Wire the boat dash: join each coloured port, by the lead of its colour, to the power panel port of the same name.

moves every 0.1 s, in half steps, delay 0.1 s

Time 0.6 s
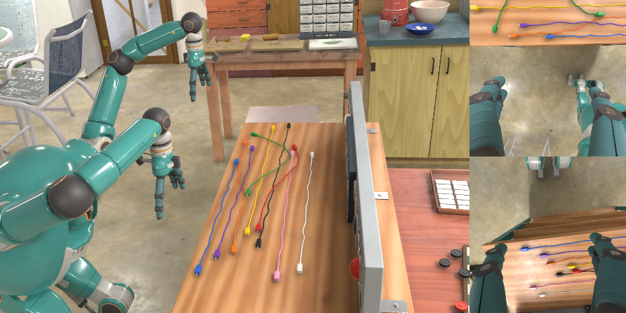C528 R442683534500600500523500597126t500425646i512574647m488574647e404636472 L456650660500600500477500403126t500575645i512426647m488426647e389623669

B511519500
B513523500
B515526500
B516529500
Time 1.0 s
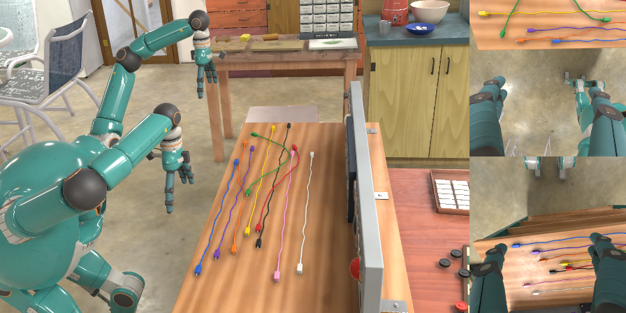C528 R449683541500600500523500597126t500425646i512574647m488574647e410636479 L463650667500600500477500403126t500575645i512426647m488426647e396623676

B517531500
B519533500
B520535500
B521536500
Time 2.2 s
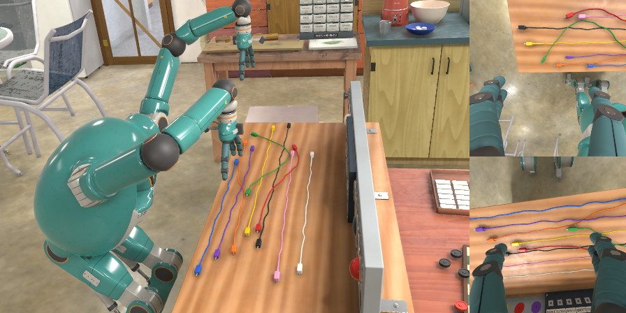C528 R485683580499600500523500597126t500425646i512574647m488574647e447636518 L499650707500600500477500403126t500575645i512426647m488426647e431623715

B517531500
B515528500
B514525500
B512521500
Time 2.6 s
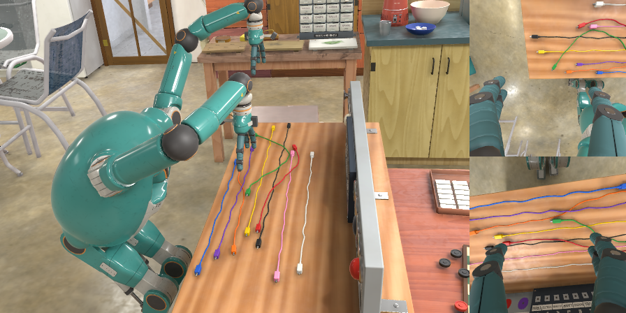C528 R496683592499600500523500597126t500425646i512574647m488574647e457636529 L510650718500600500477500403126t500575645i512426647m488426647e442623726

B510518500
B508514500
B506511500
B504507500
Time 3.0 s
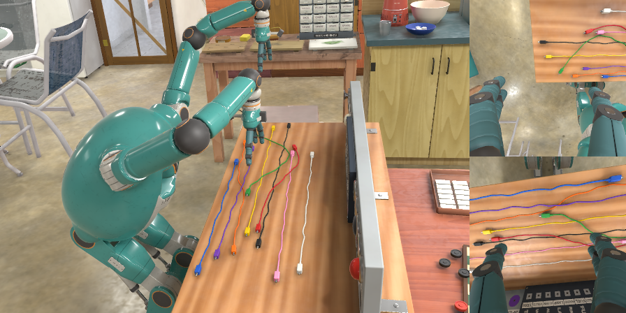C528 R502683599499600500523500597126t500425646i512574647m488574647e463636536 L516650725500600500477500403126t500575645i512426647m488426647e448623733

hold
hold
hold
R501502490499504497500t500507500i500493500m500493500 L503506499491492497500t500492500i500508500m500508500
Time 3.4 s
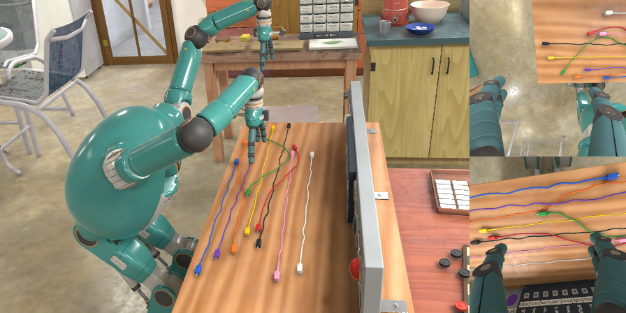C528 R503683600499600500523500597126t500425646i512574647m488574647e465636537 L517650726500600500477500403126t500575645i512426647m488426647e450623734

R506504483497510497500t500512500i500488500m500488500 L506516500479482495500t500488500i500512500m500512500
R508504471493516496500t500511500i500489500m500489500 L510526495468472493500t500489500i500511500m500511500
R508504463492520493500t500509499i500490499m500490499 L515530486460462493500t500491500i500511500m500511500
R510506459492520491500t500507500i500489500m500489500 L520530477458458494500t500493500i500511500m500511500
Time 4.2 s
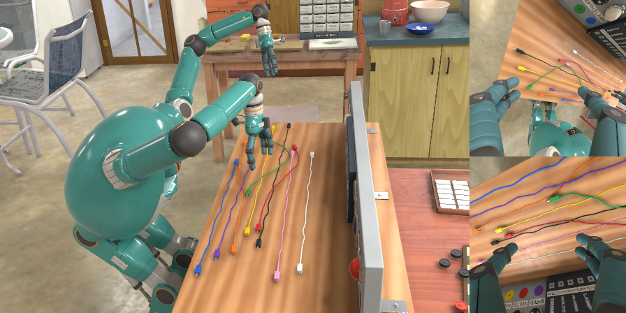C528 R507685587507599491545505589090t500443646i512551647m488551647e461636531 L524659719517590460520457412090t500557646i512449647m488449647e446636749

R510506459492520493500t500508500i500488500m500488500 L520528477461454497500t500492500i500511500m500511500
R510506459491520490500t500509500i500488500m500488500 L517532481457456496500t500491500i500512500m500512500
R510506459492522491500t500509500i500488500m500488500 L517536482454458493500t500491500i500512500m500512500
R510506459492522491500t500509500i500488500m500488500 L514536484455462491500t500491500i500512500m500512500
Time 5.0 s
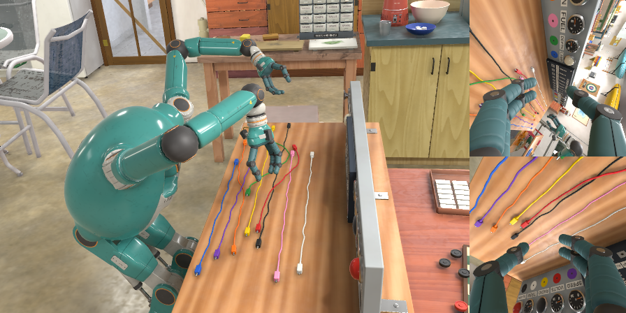C528 R511688568513596476572508569043t500463646i512524647m488524647e456636525 L533671709557548434551416482044t500537646i512476647m488476647e425641754

R510506459492522491500t500513500e492496493 L512532483453462495500t500487499
R512508460492522491500t500503499i500496499m500496499 L510530482454460499500t500497499i500504499m500504499
R512508460492522491500t500509497i500491497m500491497 L512530479454460503500t500492497i500509498m500509498
R512508460492522493500t500503499i500498499m500498499 L514530477457460509500t500498500i500499500m500499500
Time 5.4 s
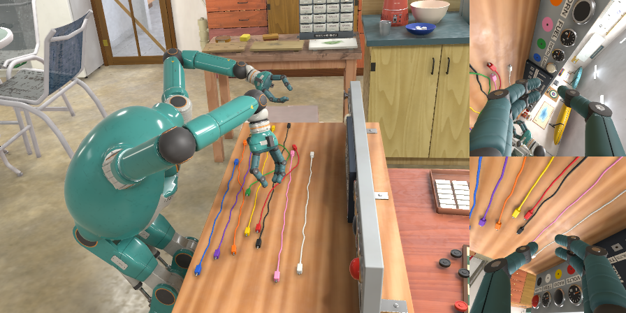C528 R513689559514593467583507556025t500477646i512519647m488519647e455636523 L536677705577523440546416528025t500523645i512481646m488481646e420652759

R510508459492522493500t500510498i500495499m500495499 L517526474458460513500t500491498i500504499m500504499
R510508459490522492500t500500501i500504501m500504501 L522522474457460515500t500501501i500497501m500497501
R512508460491522490500t500501500i500500501m500500501 L526516473456462517500t500499500i500501500m500501500
R512510460492522491500t500498501i500504501m500504501 L530512474457462519500t500494498i500506498m500506498
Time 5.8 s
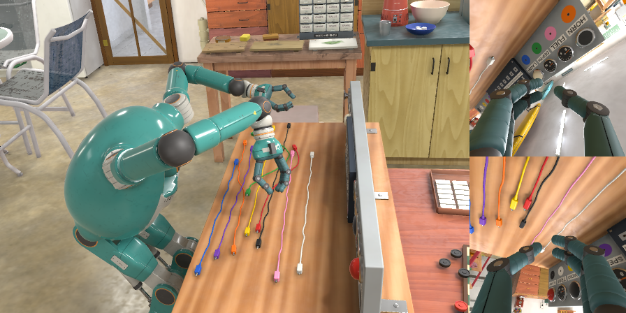C528 R516691550513590459591505540014t500483644i512514645m488514645e454638522 L540683700591513460538435566016t500518644i512485646m488485646e424670764

R512510460492520493500t500499501 L532510475457462519500t500500501i500498501m500498501e585486497
R512508460492520493500 L530510474457460519500e597456489
R510510459492522491500 L526510473457458519500e608446475
R510510457491522490500 L520510471460456518500e615442461
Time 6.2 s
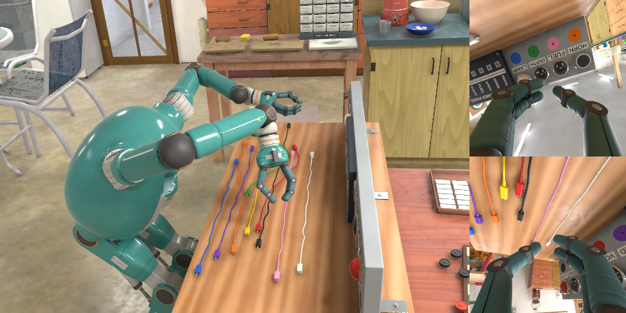C528 R518693541511587451597502525019t500481645i512518646m488518646e455639521 L547685694597517482523467592016t500518645i512484646m488484646e443669763

R512510460490522492500 L517510468463454517500
R511510461492522493500 L514512467468452514500
R512512460492522491500e504504501 L512514466470448513500
R512512460492522491500 L508512465473446512500e611452398
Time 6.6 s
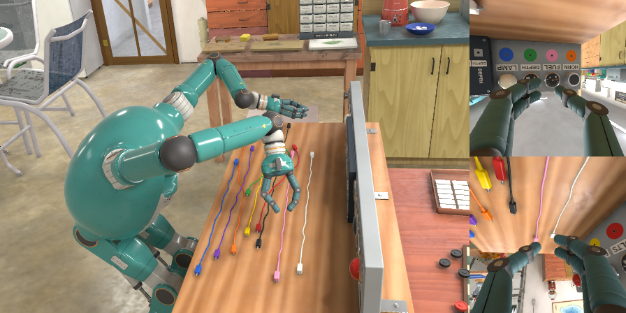C528 R520695532507583444600497508020t500481645i512518646m488518646e456641520 L551688687596528507493496600020t500519645i512482647m488482647e468656751

R512512460492522491500 L502510463473444510500e598462394
R512514460490522492500 L500510462473444510500e582466391
R512514460490522492500 L501506460474444508500e565470395
R511514461492522491500 L502506458475444506500e553478400
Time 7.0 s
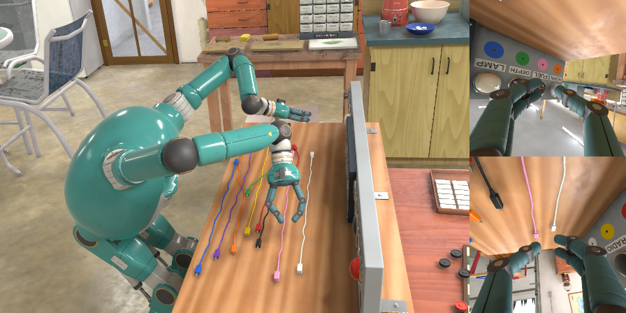C528 R523698523502579438599490492020t500481645i512518646m488518646e457642521 L551691680583541537454515588020t500519645i512482647m488482647e489646729

R511514461492522491500 L502510456474446508500e545492405
R511516461492522491500 L505514455474446508500e533488410
R513518462492522491500 L509518456475446506500e523482407
R513520462490520492500 L511522455476444502500e520490405
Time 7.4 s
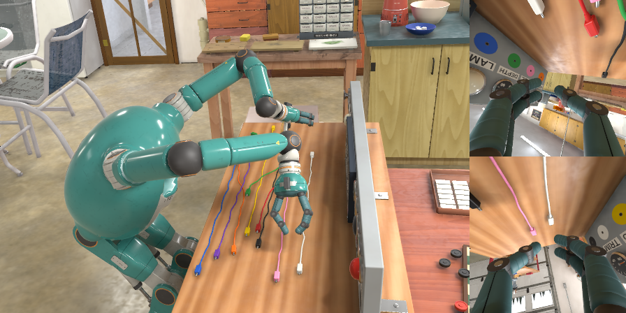C528 R525701514496575434596483476020t500481645i512518646m488518646e460645522 L551694671560555558422525557020t500519645i512482647m488482647e499643707

R510520463490520492500 L514532454480442502500e517498400
R509526467492522491500 L515544455485442501500e517514394
R510528472492522491500 L515550455489444501500e515528395
R506528481494516494500 L510548463494454498500e513538413
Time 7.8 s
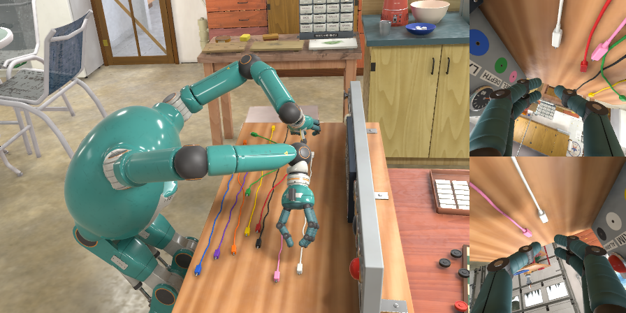C528 R527706506489571430589475462020t500481645i512518646m488518646e463650524 L553701661530566569405529514020t500519645i512482647m488482647e503643685

R503520491495512496500 L507538473497466497500e511540438
R501512496 L503522486499482497500e504524470
R500504500498502499500 L501508496
hold
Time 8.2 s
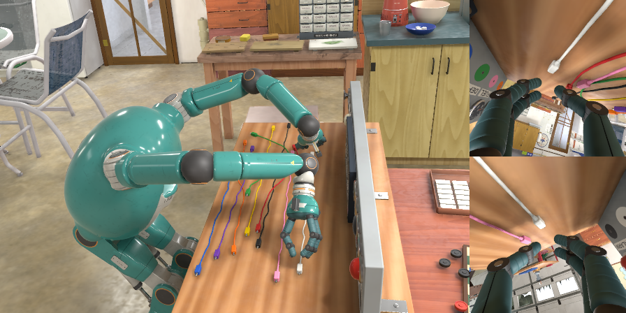C528 R528710503484568429584471454020t500481645i512518646m488518646e466654525 L554710655512568573405529488020t500519645i512482647m488482647e505650670

hold
L500500500
hold
R500504500 L500504500
R497524501500496500500 L500520500
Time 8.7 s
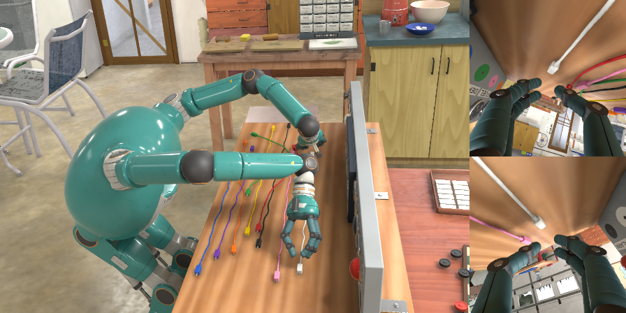C528 R528711503485568428584471454020t500481645i512518646m488518646e466654526 L554710655512568573405530488020t500519645i512482647m488482647e505650670

R494546504500492500500 L499538497499502502500
R495546502 L499540497499504502500
R497532501501496498500 L500530500
R499516502 L500516500
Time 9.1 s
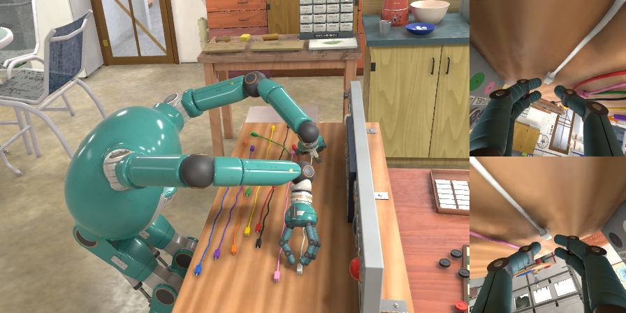C528 R527718503487568428586471457020t500481645i512518646m488518646e466656524 L554717654513568572405529489020t500519645i512482647m488482647e506654670

R500504500500500500500
hold
hold
R500502500t500505500i500495500m500495500 L500502500t500496500i500505500m500505500
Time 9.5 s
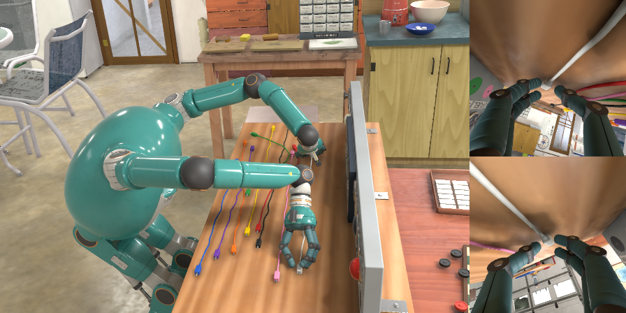C528 R527720504488568428586471458020t500481645i512518646m488518646e466657523 L554719654513568572405529489020t500519645i512482647m488482647e506655670

R500504500 L500504500
R500504500t500505500 L500504500t500495500i500506500m500506500
R500502500t500505500i500495500m500495500 L500504500t500495500i500506500m500506500
R500502500t500505500i500495500m500495500 Li500506500m500506500
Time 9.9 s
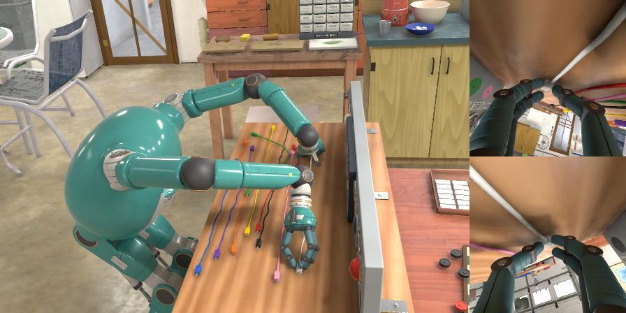C528 R527721504488568428586471458010t500486645i512514647m488513646e466658523 L554719654513568572405529489011t500515645i512487647m488487647e506655670

Rt500499500i500499500m500495500 Lt500501500i500501499m500506499
Rt500499500i500500499m500495500 Lm500506500
R501502498m500495500 L499502502500500500500t500491496i500509496m500506497
Rt500501500i500498500m500500499 L500502500t500483492i500515494m500510494
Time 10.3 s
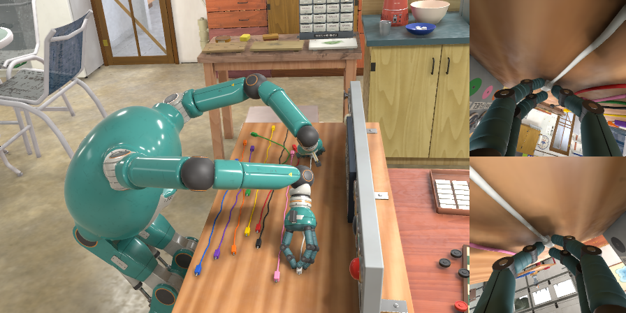C528 R527721504488568428586471458007t500486646i512513647m488508647e466658523 L554719654513568572405529489006t500514645i512487647m488494647e506655670

Rt500509496i500492497m500495497 Lt500477488i500521491m500515491
Rt500517492i500485494m500490494 Lt500481491i500519492m500509495
Rt500519490i500483493m500488494 Lt500486494i500519492m500504498
Rt500514493i500485494m500493497 Lt500485493i500521491m500505498
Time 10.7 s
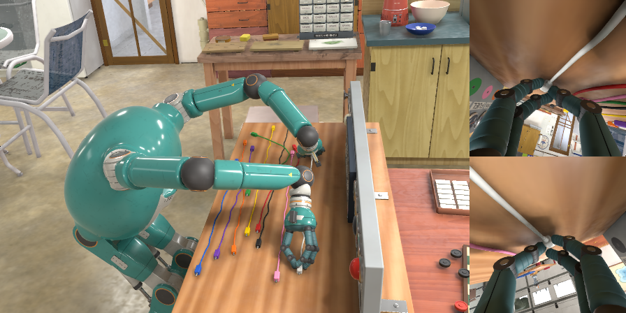C528 R527721503488568428586471458000t500490644i512513647m488502643e466658523 L554719654513568572405529489000t500509643i512487647m488502642e506655670

R500498500500496500500t500509496i500486495m500499500 L500494500500504500500t500483491i500523489m500506497
R500492500500492500500t500505498i500488495m500502501 L499484496500508500500
R499480497500480500500 L498460482500518500500t500485493i500522491m500505498
R499468497500470500500e467468474 L496438467500530500500t500491496i500517493m500500501
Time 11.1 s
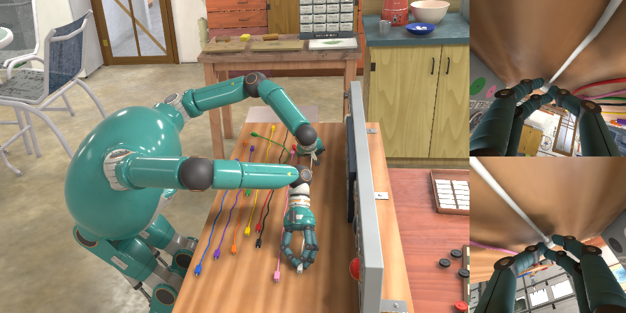C528 R527720503492568427588471462000t500490644i512514647m488501643e465657522 L554717653516568571405529494000t500509644i512487647m488502642e506654671

R499464496500464500500e459462471 L496434450500536500500t500495498i500514494m500497501
R499464496500462500500 L495446439500536500500i500514494
R501464492500464500500 L496462431500536500500e482470473
R503464491500464500500 L496472425499536502500e482476466
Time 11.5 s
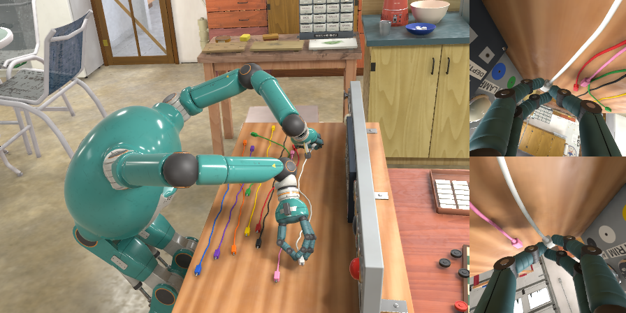C528 R527712502512568428595471487000t500490644i512513647m488501643e457650516 L553704642535568564407530519000t500510644i512487647m488500643e502645670

R504466489500464500500 L495480420500536500500
R505468487500464500500 L495488420500536500500
R510468482500464500500 L495494420500536500500
R513474479500464500500 L496496418500536500500
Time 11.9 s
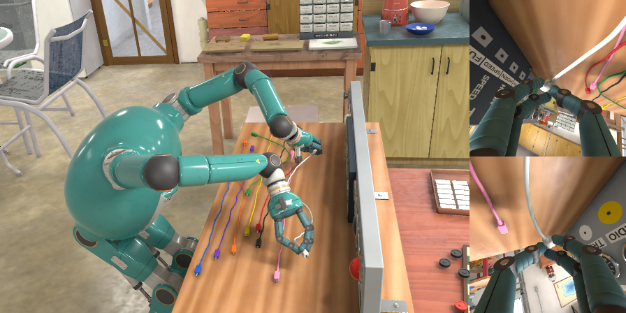C528 R529704500531568434595471514000t500490644i512513647m488501643e446647509 L552700624551568553415529544000t500510644i512487647m488499643e499642662

R515482475500462500500 L496498418500536500500e486498466
R517486470500462500500 L496500418499536502500e486498468
R519494469500464500500 L495500420499536502500e489502469
R522498467501464498500 L495500420500536500500e490504473
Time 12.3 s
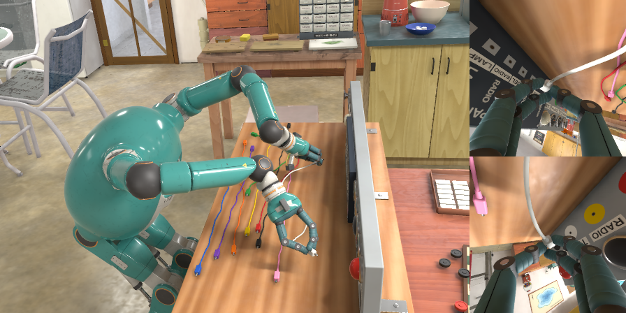C528 R533700494548568445587471539000t500490644i512513647m488501643e436648503 L552700606563568537430529565000t500510644i512487647m488499643e496642655

R522502467501464498500 L498502419500536500500e489506475
R520502467500462500500 L498504419500538500500
R521506469500462500500 L498504419500538500500
R522510472500462500500 L498506419498536499500
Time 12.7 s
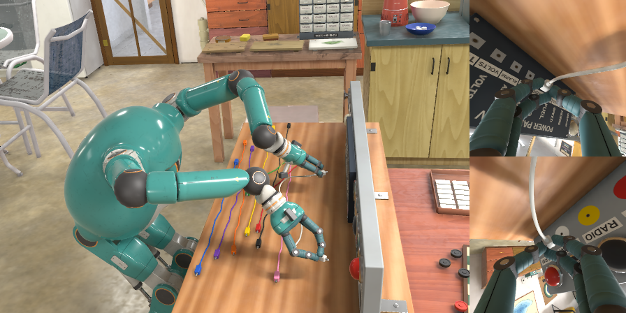C528 R538701488561568460573470562000t500490644i512513647m488501643e429651498 L551700588571568519451529582000t500510644i512487647m488499643e494643649

R524516474498462499500 L502510418497536501500
R524520479498462499500 L504516419499538502500e493518472
R523524482500464500500 L509522423500536500500t500493497i500515494m500501500
R520526486500464500500 L511528430500534500500t500490496i500517493m500503499
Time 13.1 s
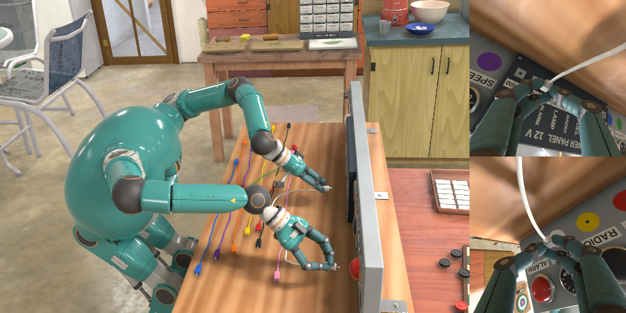C528 R543705483570568479553470580000t500490644i512513647m488501643e428654497 L552702569573568498475529592000t500510644i512487647m488499643e493647643

R518526491498472499500 L515536450500528500500t500488495i500519492m500504498
R514522496498482499500 L515532474498518499500t500486494i500520491m500505498
R509516499 L511520491498508499500t500487494i500519491m500504498
L505508498t500494498i500515494m500499501
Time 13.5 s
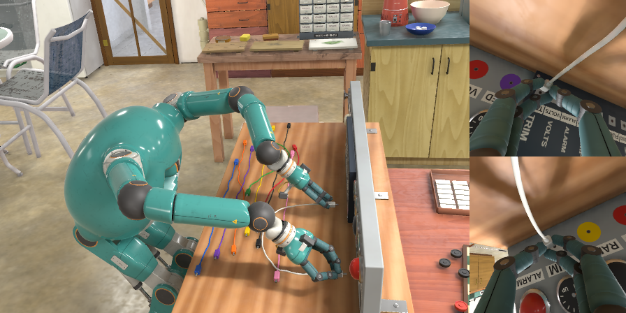C528 R547710481573568491538471588000t500490644i512513647m488501643e431658496 L555709560572568486491529595000t500510644i512487647m488501642e493654639

Lt500495498m500498501
Rt500505498i500487494 L500500500
Lt500493497i500514494
hold
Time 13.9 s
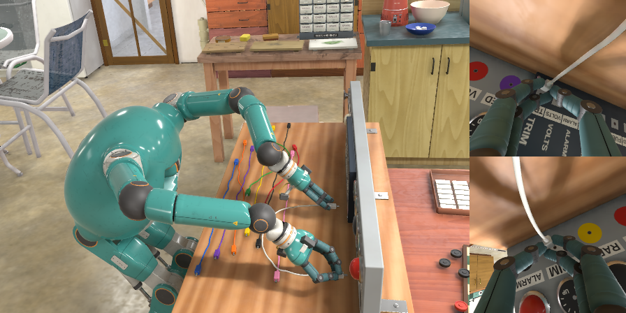C528 R547710481573568491538471588000t500490644i512513647m488501643e431658497 L555710559572568485492529595000t500511645i512488647m488500643e494655639

hold
R506500500 L506496500
R513500498501500503500t500507498i500489496 L513494500500498500500
R517500499e524496510 L515494499
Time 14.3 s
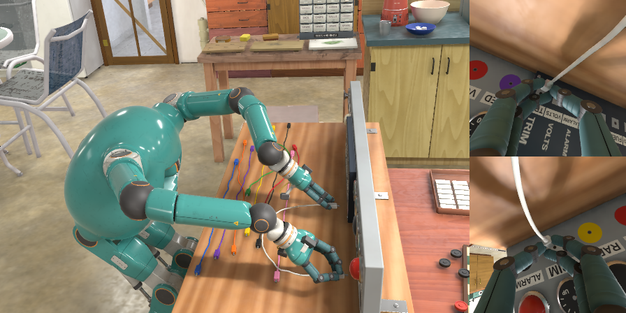C528 R548710481572568491538471588001t500489645i512512646m488501643e432658497 L556709560572568485491530595000t500511645i512488647m488500643e494656639

R517500499501500503500 L513494498
R515498499 L513494498
R514500496499502502500 L513496498500498500500
R516500497t500507497i500487495m500499500 L513498498
